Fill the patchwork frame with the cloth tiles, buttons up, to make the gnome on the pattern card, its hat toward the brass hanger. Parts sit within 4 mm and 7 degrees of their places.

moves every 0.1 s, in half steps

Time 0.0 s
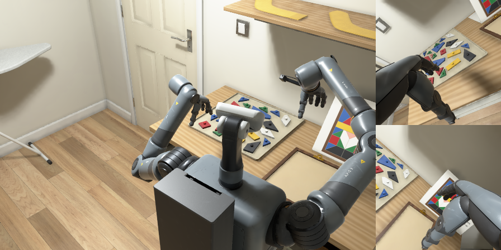C534 R613690556499600499563501578096t517487622i529606624m506607625r482607621e631662455 L510716584501600501437501422096t517513622i529394623m506393625r482393621e455737525

hold
Rm500498500
Rm500481499r501490501
Rm500456486r504458495
Ri500499500m500445464r505437468
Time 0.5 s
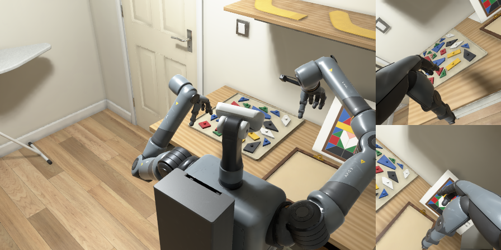C534 R613690556499600499563501578091t517487622i529606624m506584622r484590622e631662455 L510716584501600501437501422096t517513622i529394623m506393625r482393621e455737525

Rm500459458r504449449
Rm500482469r501477454
hold
Rm500498494
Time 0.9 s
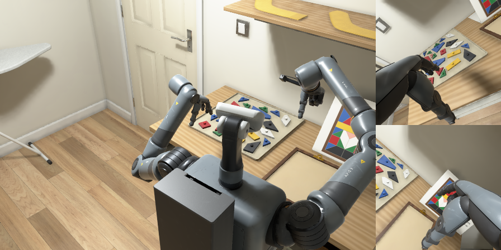C534 R613690556499600499563501578071t517487622i529605624m506544579r487540569e631662455 L510716584501600501437501422096t517513622i529394623m506393625r482393621e455737525

Rm500500496r500500498
B500500502
B500500508
B500500516
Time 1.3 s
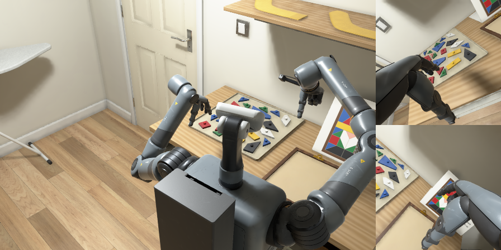C534 R612690557499600500562501579071t517487622i529605624m506544575r487540567e631662456 L508716584501600501438501421096t517513622i529394623m506393625r482393621e454737524

B500500525
R496500501 L496500501 B500500533
B500500541
B500500547
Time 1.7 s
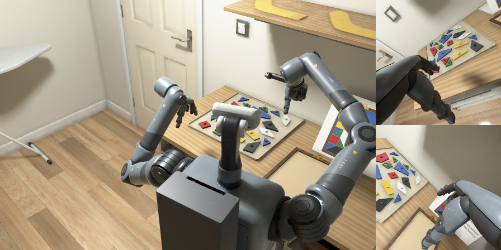C534 R597691566499600499553501585071t517487622i529605624m506544575r487540567e627662466 L492716581501600501447501415096t517513622i529394623m506393625r482393621e446737517

B500500553
R498498501 B500500558
L499500498 B500500564
B500500569
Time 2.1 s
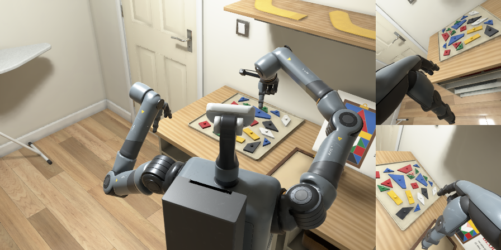C534 R571690577499600499537501593071t517487622i529605624m506544575r487540567e619662484 L464716573500600501463501407096t517513622i529394623m506393625r482393621e432738503

B500500574
B500500577
L498498499 B500500580
B500500582
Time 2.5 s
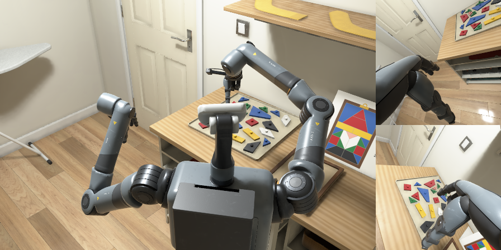C534 R535690585500600499514501599071t517487622i529605624m506544575r487540567e604662505 L432716556500600501486501401096t517513622i529394623m506393625r482393621e417738480

B500500583
L501500498 B500500584
B500500584
B500500583
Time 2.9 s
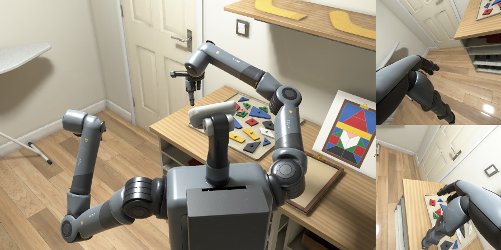C534 R496690583500600499489501599071t517487622i529605624m506544575r487540567e582662523 L403716529500600501511501401096t517513622i529394623m506393625r482393621e408738452

B500500581
B500500578
B500500575
B500500570
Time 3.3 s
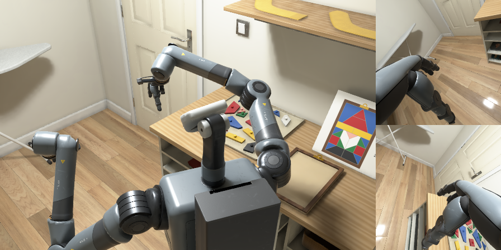C534 R461690573500600499466501594071t517487622i529605624m506544575r487540567e558662534 L383716499500600501534501406096t517513622i529394623m506393625r482393621e405738425

B500500566
B500500560
R502500501 B500500554
L501500502 B500500548
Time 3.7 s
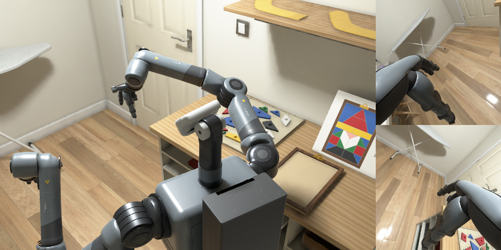C534 R436690560500600499450501587071t517487622i529605624m506544575r487540567e538662539 L373716473500600501550501413096t517513622i529394623m506393625r482393621e408738403

B500500541
B500500533
R504500501 B500500526
L501498502 B500500518
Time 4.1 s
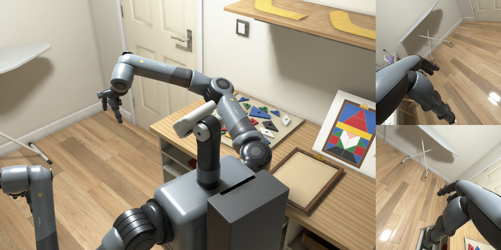C534 R425690552501600499443501582071t517487622i529605624m506544575r487540567e527662541 L370716460500600501557501418096t517513622i529394623m506393625r482393621e412738391

B500500510
R501500502 L501500502 B501500503
L501500502 B505500500
B511500500
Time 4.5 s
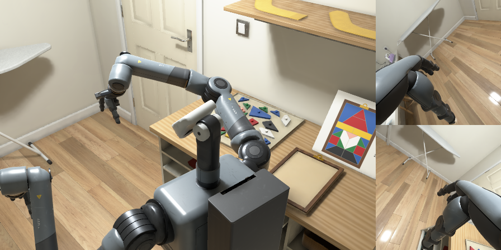C534 R423690550500600499441501581071t517487622i529605624m506544575r487540567e524662542 L369716458500600501559501419096t517513622i529394623m506393625r482393621e412737390

B519500500
B526500500
B532500499
B538500500
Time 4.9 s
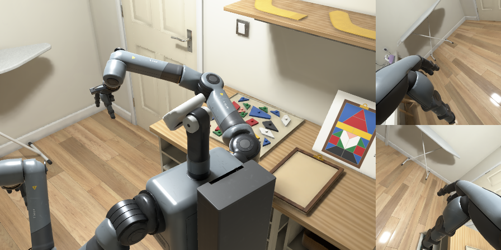C534 R416690561500600499441501581071t517487622i529605624m506544575r487540567e518662550 L361716469500600501559501419096t517513622i529394623m506393625r482393621e405737398

B544500500
B550500500
B554500500
B559500500
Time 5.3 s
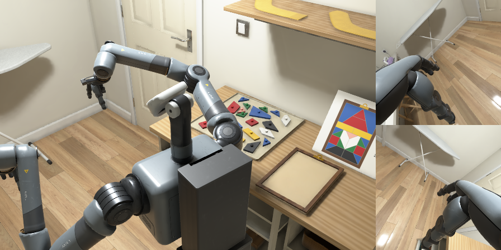C534 R402690579500600499441501581071t517487622i529605624m506544575r487540567e506662567 L348716487500600501559501419096t517513622i529394623m506393625r482393621e393737416

B563500501
B566500501
B568500501
B570500500
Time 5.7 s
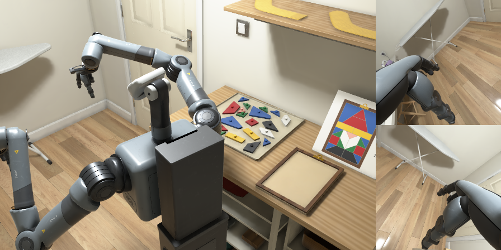C534 R385690602500600499441501581071t517487622i529605624m506544575r487540567e489662590 L331716510500600501559501419096t517513622i529394623m506393625r482393621e376737439

B572500500
B572500500
B572500501
B572500501
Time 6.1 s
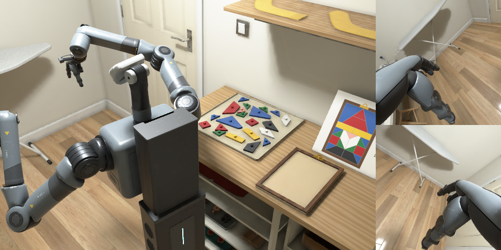C534 R366691628500600499441501581071t517487622i529605624m506544575r487540567e470662616 L312716536500600501559501419096t517513622i529394623m506393625r482393621e358737464

B570500501
B568500500
B565500500
B562500500
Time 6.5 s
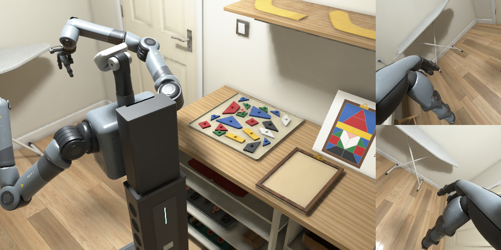C534 R351691649500600499441501581071t517487622i529605624m506544575r487540567e452662640 L297716557500600501559501419096t517513622i529394623m506393625r482393621e340737488

B558500501
B553500501
B548500500
B543500500
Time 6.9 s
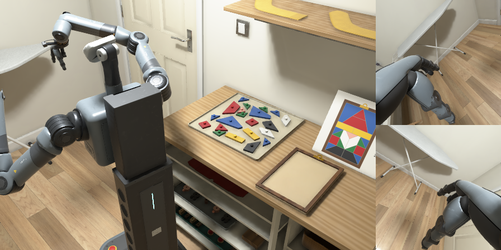C534 R335691670501600499441501580071t517487622i529605624m506544575r487540567e438662659 L281716577500600501559501419096t517513622i529394623m506393625r482393621e326737507

B537500500
B531500500
B524500500
B517500500
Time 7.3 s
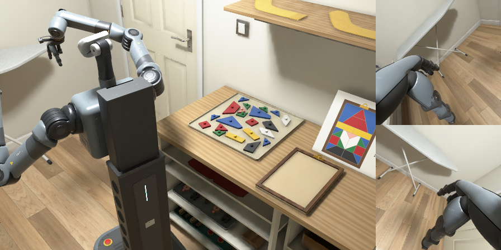C534 R328691680501600499441501580071t517487622i529605624m506544575r487540567e430662670 L274716588500600501559501420096t517513622i529394623m506393625r482393621e318737518

B510500500
hold
B501500495
B500500486
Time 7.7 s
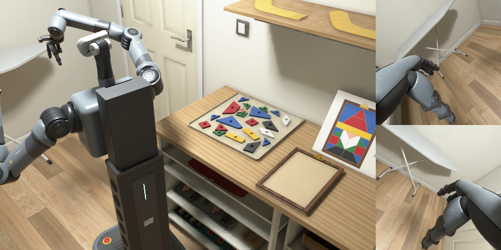C534 R328690682500600499441501581071t517487622i529605624m506544575r487540567e429662673 L273716590500600501559501419096t517513622i529394623m506393625r482393621e316737521

B500500475
R503502505 L501500504 B500500465
B500500457
L503498503 B500500449
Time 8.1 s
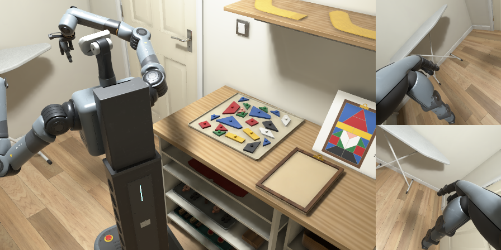C534 R342691692500600499451501587071t517487622i529605624m506544575r487540567e439662672 L277716607500600501549501413096t517513622i529394623m506393625r482393621e313737531

R502498501 B500500443
R502498501 B500500436
B499500431
R504500501 L501500502 B500500426
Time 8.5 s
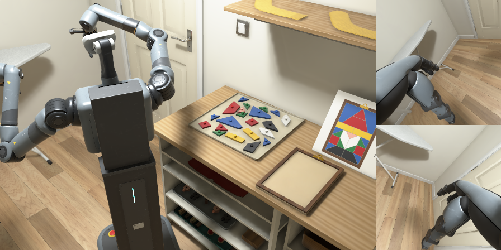C534 R369691706500600499469501595071t517487622i529605624m506544575r487540567e460662667 L290716635500600501531501405096t517513622i529394623m506393625r482393621e309737553

B500500423
B500500420
B500500418
B500500417
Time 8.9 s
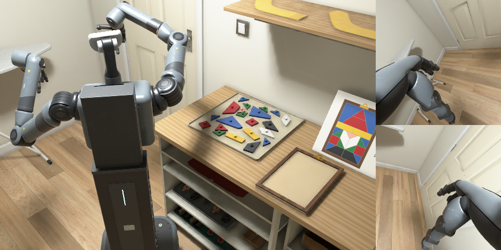C534 R406691716500600499492501600071t517487622i529605624m506544575r487540567e485662656 L312716666500600501508501400096t517513622i529394623m506393625r482393621e311737581

B500500419
B500500421
B500500424
B500500428
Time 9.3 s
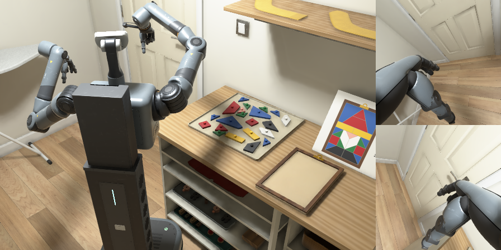C534 R443691716500600499516501599071t517487622i529605624m506544575r487540567e506662640 L339716690500600501484501401096t517513622i529394623m506393625r482393621e319737608

B500500434
B500500441
B500500448
R496500499 B500500456
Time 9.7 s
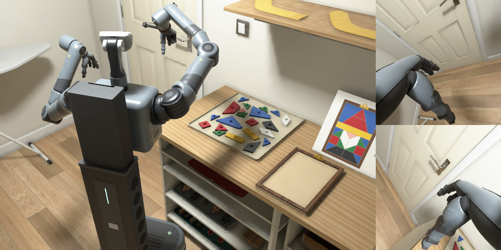C534 R470691711499600499533501594071t517487622i529605624m506544575r487540567e519662624 L363716703500600501467501406096t517513622i529394623m506393625r482393621e330737627

L497500497 B500500464
B500500473
B500500482
R496498501 L496500499 B500500492
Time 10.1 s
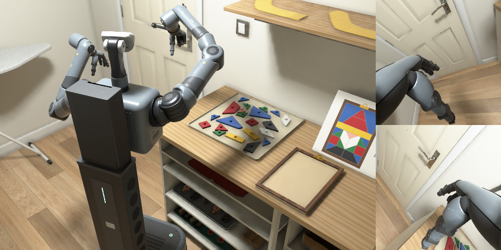C534 R481691707499600499540501592071t517487622i529605624m506544575r487540567e524662615 L374716707500600501460501408096t517513622i529394623m506393625r482393621e336737635

hold
hold
R500500500
hold
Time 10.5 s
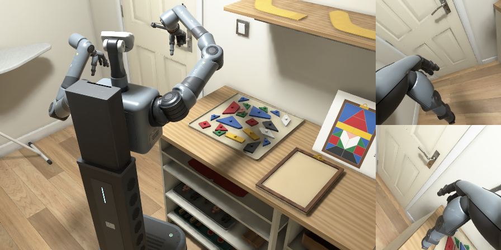C534 R480690707500600499540501592071t517487622i529605624m506544575r487540567e524662615 L373716707501600501460501408096t517513622i529394623m506393625r482393621e336737635

hold
Rt500504501i499491501
R498500499502500499500t500509502i499486502
Rt500510501i499485501
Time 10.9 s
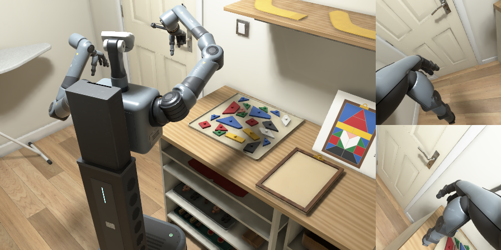C534 R480691707500600500540500592059t517493623i528594625m506544575r487540567e524662615 L373716707501600501460501408096t517513622i529394623m506393625r482393621e336737635

Rt500512500i499487500
Rt500512500i499489500
Rt500512500i499488500
Rt500514500i499488500
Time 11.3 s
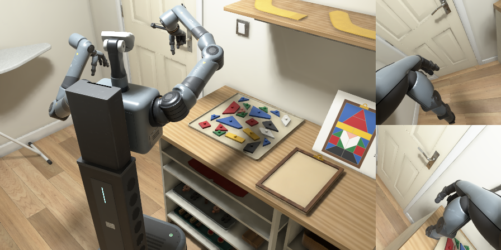C534 R480690707500600500540500592040t517506624i527581625m506544575r487540567e524662615 L373716707501600501460501408096t517513622i529394623m506393625r482393621e336737635

Rt500512500i499488500
Rt500510500i500494500
R496500499501500504500t500508500i500495500
R488504497501502513500t500508500
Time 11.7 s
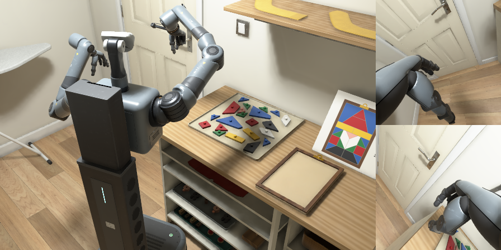C534 R479691707498600501540500592019t517521624i526569625m506544575r487540567e524662615 L373716707501600501460501408096t517513622i529394623m506393625r482393621e336737635

R480506497501502521500t500505499i499489498m500500498r500501498
R470506494503504530500t500499500i500499500m500500499r500500499e514512495
R463504492502506540500t500502500i500498500e516512494
R457502489500508548500t500501501i501505501m500500501r500500501e521520491
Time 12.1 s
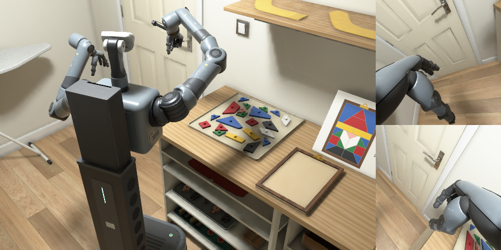C534 R471692706473596502542510590014t517524623i525565625m506544574r487540566e527665614 L373716707501600501460501408096t517513622i529394623m506393625r482393621e336737635

R450496487499512558500t500502500e526524488
R446488484497516565500e528528487
R447476480493518575500e531532483
R450464477486522583500e534540480
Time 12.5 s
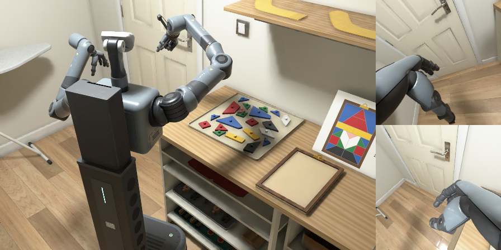C534 R458687702430571505542535584014t517525623i525568625m506544575r487540567e533671611 L373716707501600501460501408096t517513622i529394623m506393625r482393621e336738635

R457448474480526590500e535538476
R468436473475528597500e536540472
R484424475467532603500e537544468
R506416479457532609500e536548466
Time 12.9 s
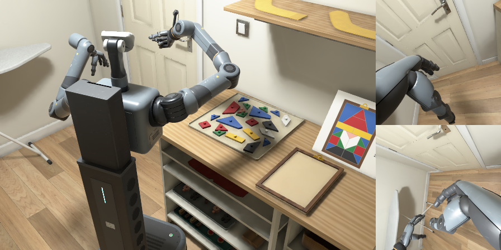C534 R451673698403518515523571567015t517525623i525568625m506544575r487540567e540679606 L373716707501600501460501408096t517513622i529394623m506393625r482393621e336737635

R527412482450532613500e535548462
R551414487440532617500e535544455
R574422493433528621500e534546451
R594438498428526624500e532546448
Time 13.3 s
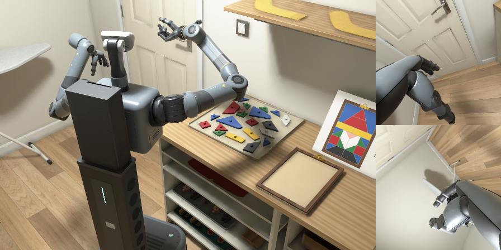C534 R465650696432447551453585525015t517525623i525568625m506544575r487540567e548688596 L373716707501600501460501408096t517513622i529394623m506393625r482393621e336737635

R609458502421524626500e529542444
R618480506416520629500e526538441
R624506508416518631500
R625532506416518631500
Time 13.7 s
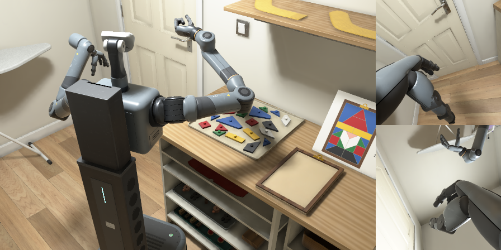C534 R493648699495460591401516501015t517525623i525568625m506544575r487540567e554695583 L373716707501600501460501408096t517513622i529394623m506393625r482393621e336738635

R621554503416518631500
R616574498418524631500
R610590492423532627500
R600594483430540616500
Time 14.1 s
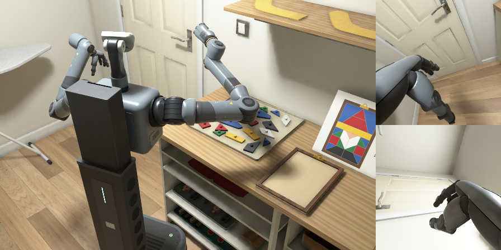C534 R519668698520530593431437535015t517525623i525568625m506544575r487540567e557700570 L373716707501600501460501408096t517513622i529394623m506393625r482393621e336738635

R589592476439546600500
R579586467446548581500
R571578459452550566500e502502469
R565568451457552555500e501500482
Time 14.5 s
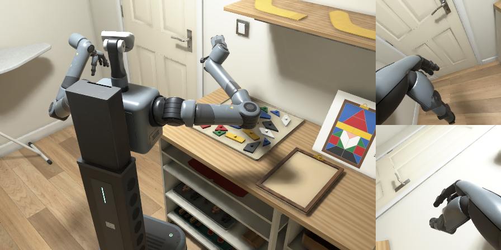C534 R534685691518570569485433572015t517525623i525568625m506544575r487540567e557700561 L373716707501600501460501408096t517513622i529394623m506393625r482393621e336737635

R557562447461552548500e501498482
R553556441463550540500e501496482
R543552437465548532500e500496484
R536548435468546529500e501494490
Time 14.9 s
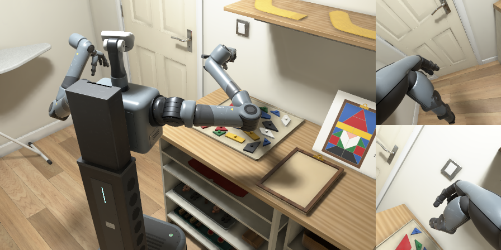C534 R546700676511592537537461584015t517525623i525568625m506544575r487540567e557700557 L373716707501600501460501408096t517513622i529394623m506393625r482393621e336737635

R531540436471544523500e501494490
R526534434472540520500e500494492
R521528437473536516500e500494492
R516524440476534512500e500496492
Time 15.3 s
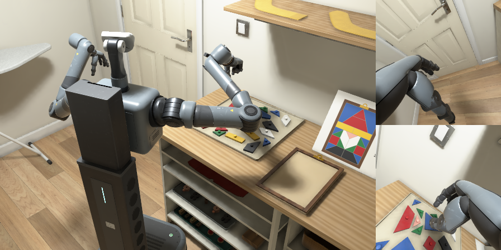C534 R550708661505599516565484575015t517525623i525568625m506544575r487540567e558699554 L373716707501600501460501408096t517513622i529394623m506393625r482393621e336738635

R514518448479530511500e500496492
R510516453481526508500e501496498
R508512461484520504500e501498498
R506508469489516503500
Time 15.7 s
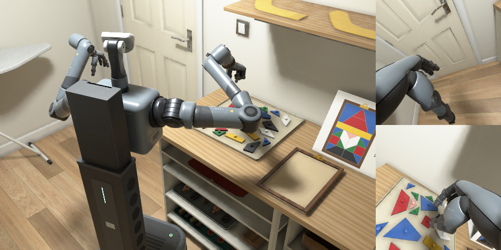C534 R552711652502600505577496564015t517525623i525568625m506544575r487540567e558699552 L373716707501600501460501408096t517513622i529394623m506393625r482393621e336738635

R504502476491512504500
R503502482493508502500
hold
R501502498
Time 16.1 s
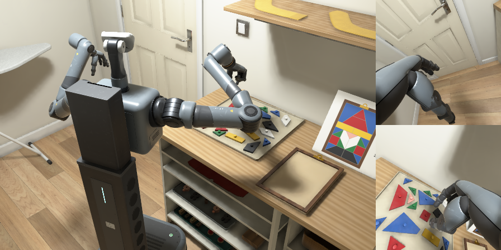C534 R553712648500600500581500559015t517525623i525568625m506544575r487540567e557698552 L373716707501600501460501408096t517513622i529394623m506393625r482393621e336738635

hold
R500500500
hold
R503508503500498500500
R511526507500494500500
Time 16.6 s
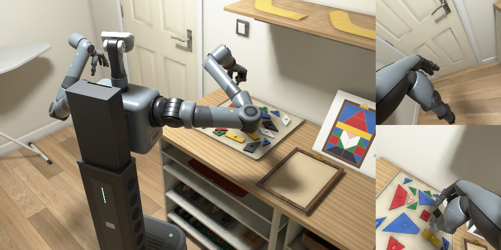C534 R553713649500600500580500560015t517525623i525568625m506544575r487540567e557698552 L373716707501600501460501408096t517513622i529394623m506393625r482393621e336738635

R521550514500488500500
R537572524500478500500
R549584534500470500500
R558582538500466500500
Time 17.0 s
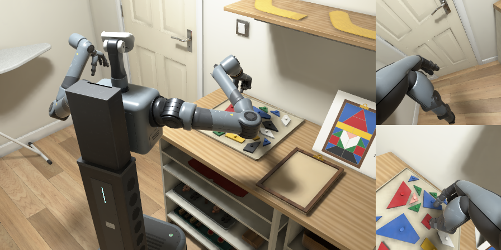C534 R560727653500600499570501571015t517525623i525568625m506544575r487540567e557703549 L373716707501600501460501408096t517513622i529394623m506393625r482393621e336738635

R562566541500464500500
R561540543502464501500
R561518543502464499500
R562512541502462499500
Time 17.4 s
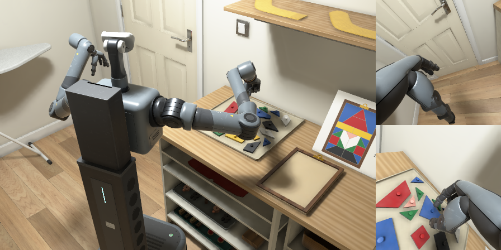C534 R574737662500600499549501587015t517525623i525568625m506544575r487540567e556708553 L373716707501600501460501408096t517513622i529394623m506393625r482393621e336738635

R560526541502462501500
R560552541502464501500
R554572537502468499500
R544584530501474498500
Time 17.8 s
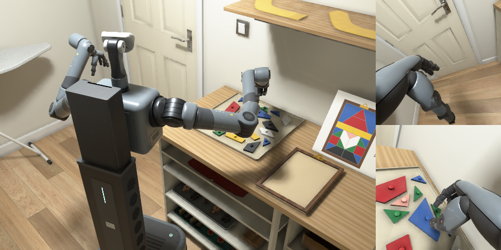C534 R587750672500600499522501598015t517525623i525568625m506544575r487540567e555712563 L373716707501600501460501408096t517513622i529394623m506393625r482393621e336738635

R530580520501484498500
R514562510502492499500
R503538503
R500516500
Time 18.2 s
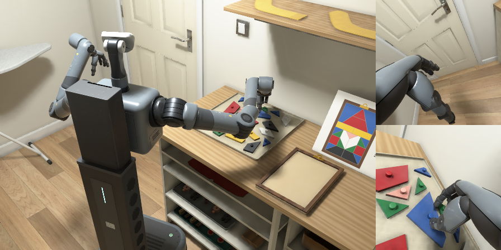C534 R590761674500600500516500599015t517525623i525568625m506544575r487540567e553717567 L373716707501600501460501408096t517513622i529394623m506393625r482393621e336738635

R500502500500500500500
hold
hold
R500502500
R501506502
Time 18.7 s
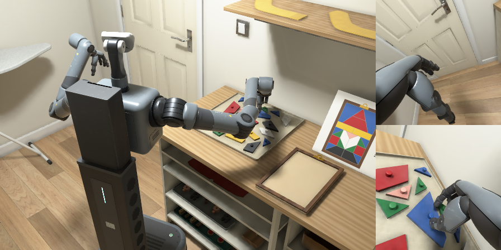C534 R590762674500600500516500599015t517525623i525568625m506544575r487540567e553717568 L373716707501600501460501408096t517513622i529394623m506393625r482393621e336738635

R501510502
R499510502
R500512500
R500512500
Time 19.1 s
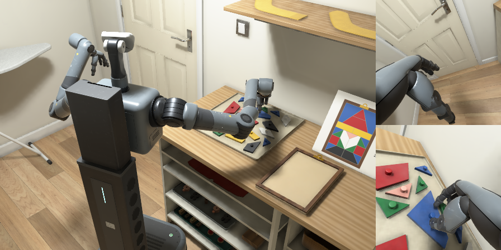C534 R590764674500600500516500599015t517525623i525568625m506544575r487540567e553718568 L373716707501600501460501408096t517513622i529394623m506393625r482393621e336738635

R500510500
R500508500
R500506500
R500506500
